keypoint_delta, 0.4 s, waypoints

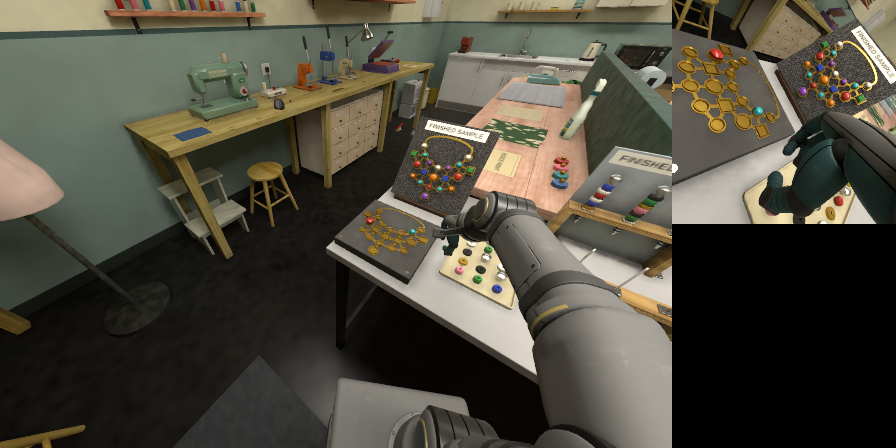R 265 412 371, 0 100 0, 19 0 98, 13, tips 15 21 90, 14 58 92, 5 37 62. Base. Head 8 42. Camera 528, 0 68 74, 100 0 0

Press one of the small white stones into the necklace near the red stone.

R500500500500501495502501504i500501500m500500500 B494464470
